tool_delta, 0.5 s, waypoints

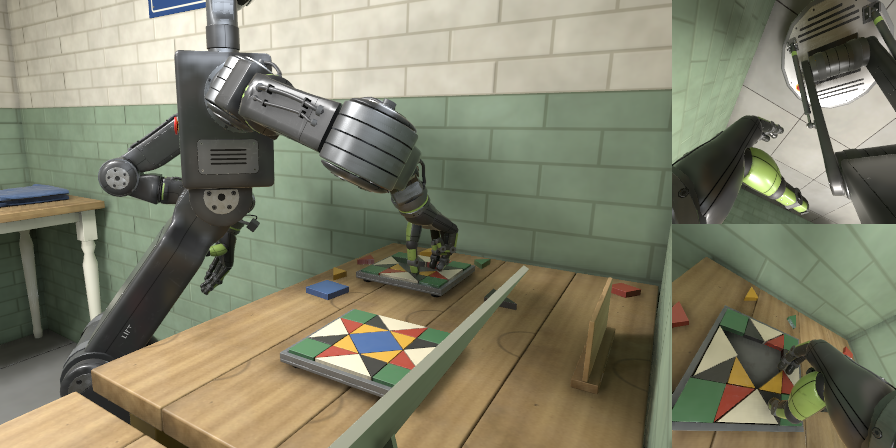R 179 274 900, 0 100 0, 80 0 61, 45, tips 15 17 124, 24 76 125, 6 77 125, -10 40 66, -21 39 59. L -354 380 1165, -77 46 -43, -29 -87 -41, 96, tips 15 12 123, 21 -106 124, 4 -106 125, -13 -107 122, -28 -104 102. Base. Camera 1135, 0 21 98, 100 0 0

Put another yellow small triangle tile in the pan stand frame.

R500500487500500501501t500500500i500500500m500500500r500500500l501500500 L500500499501500501500 B500500500
